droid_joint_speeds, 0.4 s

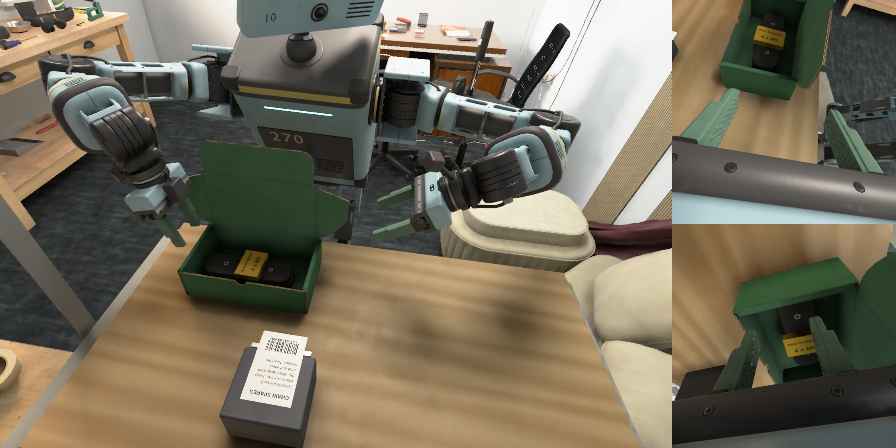R joints 134 39 -98 100 -69 77 -32, 513 -131 152, -1 26 -97, -100 -3 0, 50. L joints 118 77 -82 113 139 -65 -60, 443 245 204, 3 -83 -56, -100 -4 0, 85. Torso joints 385. Base. Camera 954 248 627, -74 -13 -66, -20 98 3

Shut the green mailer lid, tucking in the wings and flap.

[0.00, -0.01, 0.00, -0.01, 0.00, 0.00, -0.01, 0.54, -0.14, 0.48, 0.10, 0.68, 0.15, 0.27, 0.02, 0.22, 0.000, 0.000, 0.000, 0.000]
